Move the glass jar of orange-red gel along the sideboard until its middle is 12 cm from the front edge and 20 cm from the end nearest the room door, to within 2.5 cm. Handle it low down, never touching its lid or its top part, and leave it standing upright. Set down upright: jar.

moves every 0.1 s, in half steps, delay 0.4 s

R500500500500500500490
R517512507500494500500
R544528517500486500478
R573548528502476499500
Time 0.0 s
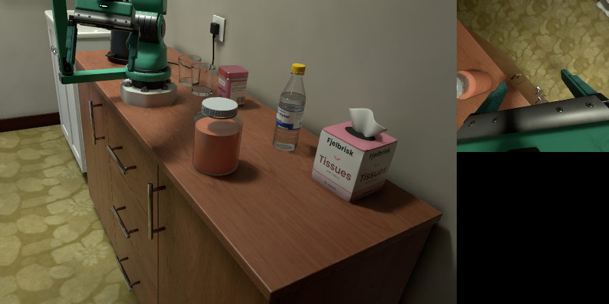C529 R440562441496590458400494496110

R592558534502470499488
R603564536503464501500
R608566539503462501488
R610568538502462499500
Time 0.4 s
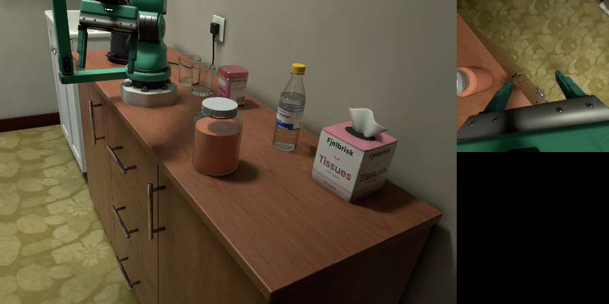C529 R442563442497591458400494494088

R611568540502460499489
R609568541502460499500
R609566541500460500493
R600560538500464500500
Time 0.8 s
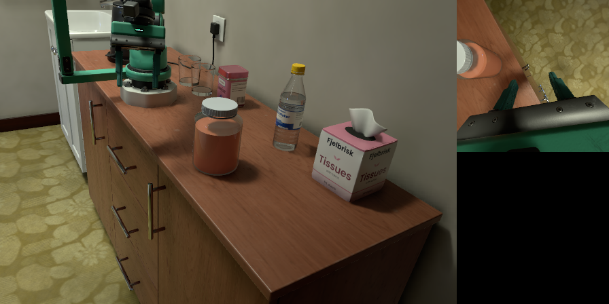C529 R459574448506591459404494473064

R588552533502470499500
R563536525502478499500
R539522516
hold
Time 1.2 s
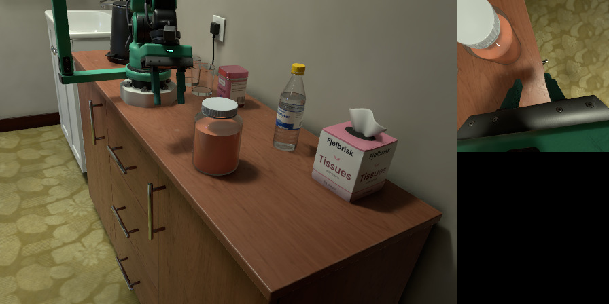C529 R476585454514591462412493453046

hold
hold
hold
R515520482492498496500
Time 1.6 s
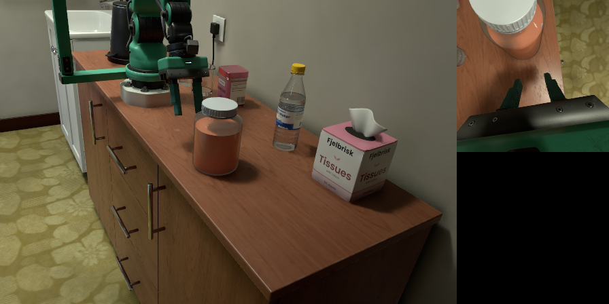C529 R486591457518592464418494443046

R530540464485496493500
R539552453477494489500
R540548450475496488500
R534534459476496487500
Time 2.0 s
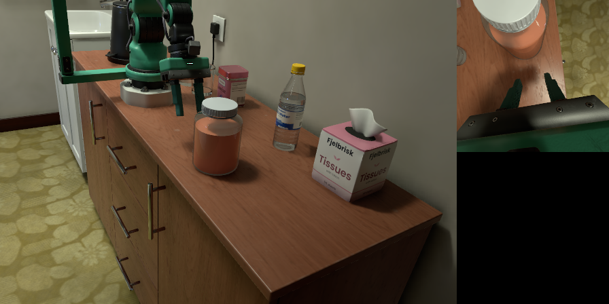C529 R486591458518592464419494442046

R527518468482498489500
R521508474484498491500
R518502477487498492500
R521502474489498493500
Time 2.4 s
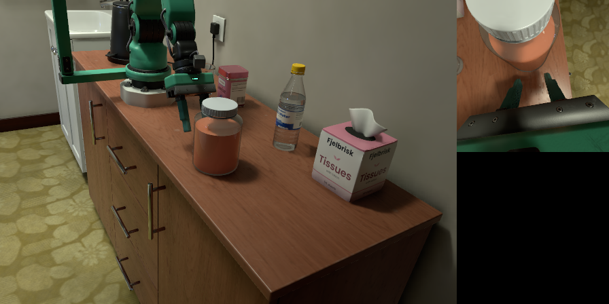C529 R492599450525586455420492441046

R528498465492498494500
R537498454492498496500
R541496448494498496500
R544496445494498496500
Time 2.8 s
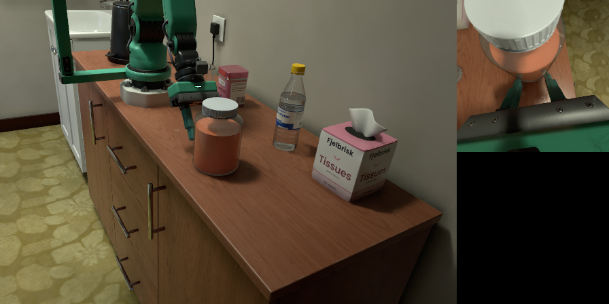C529 R495601447529581448420491441046

R546496442494498496500
R548496441495496498500
R546496444495496498500
R546498444495496498500
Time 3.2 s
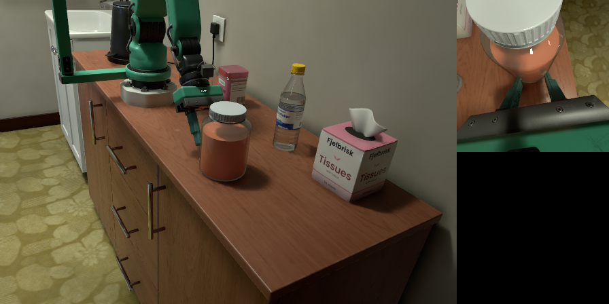C529 R500601440531578446420490441047

R543498445495498498500
R544496443495498498500
R544496443495498498500
R546496442495498498500
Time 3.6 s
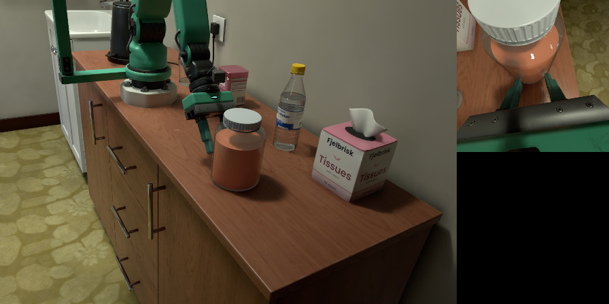C529 R507601432533576444421490440047

R544496443495498498500
R539496448
R534496457497498497500
R524496473
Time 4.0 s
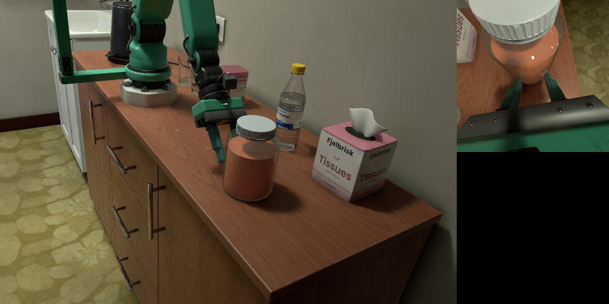C529 R513601423534575443421489439047

hold
R508496491497500499500
hold
hold
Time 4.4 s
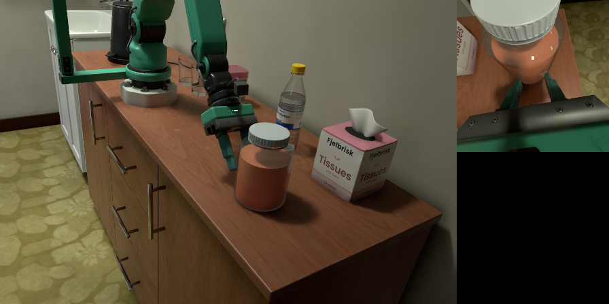C529 R518601416535574443422489439047

R489480518499500498518
R476458540500500500538
R462434562
R456418570503500503532
R455408572505500502500
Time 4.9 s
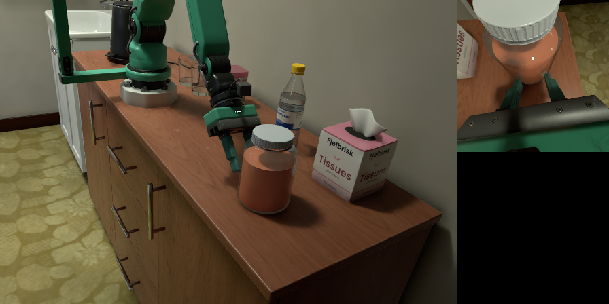C529 R520601415536573442422489438046

R458404567508500504509
R465416558
R473432545505500502500
R483458529
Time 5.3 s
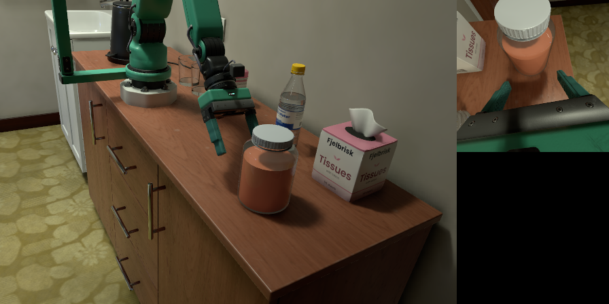C529 R515592423536573442422489438101

R490480514503500501500
hold
hold
hold
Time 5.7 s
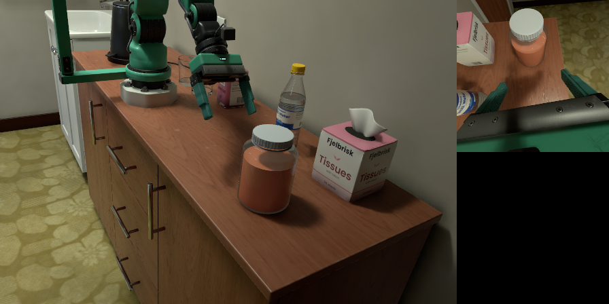C529 R509578433534576444422490438110

hold
hold
hold
hold
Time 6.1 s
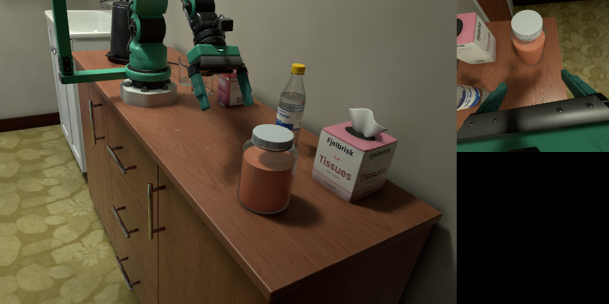C529 R508575435534576445422490438110

hold
hold
hold
hold
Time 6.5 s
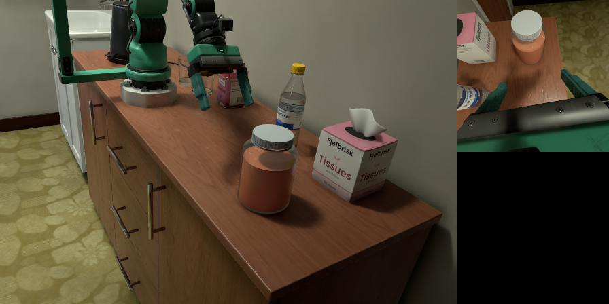C529 R508575435534576445422490438110

hold
hold
hold
hold
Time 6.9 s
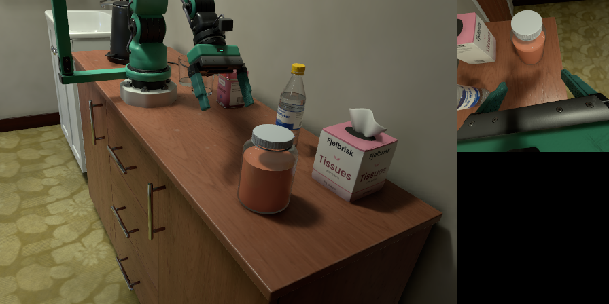C529 R508575435534576445422490438110

done
